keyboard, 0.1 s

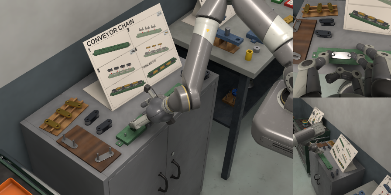R -19 1152 1160, -56 73 40, 62 4 79, 54, tips 0 -42 177, 30 51 178, 0 35 179, -30 -25 119. Base. Camera 1210, 0 67 74, 100 0 0

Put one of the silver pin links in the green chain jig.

> f3 x15
